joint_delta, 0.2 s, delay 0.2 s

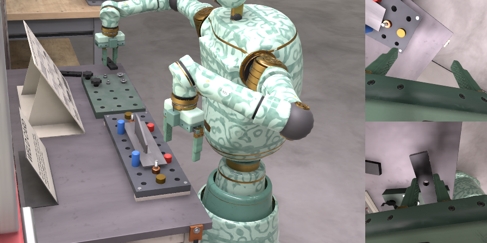R joints 81 92 -78 103 -122 100 63, 390 -527 60, 1 -1 -100, -99 -14 0, 30. L joints 113 81 -84 118 150 -134 107, 390 399 196, -1 0 -100, -34 94 1, 110. Torso joints 276. Base. Camera 842 1635 965, -30 -83 -47, -95 31 6

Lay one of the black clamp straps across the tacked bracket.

R508426546658442595701470 L500501500500500501499500 B500500500
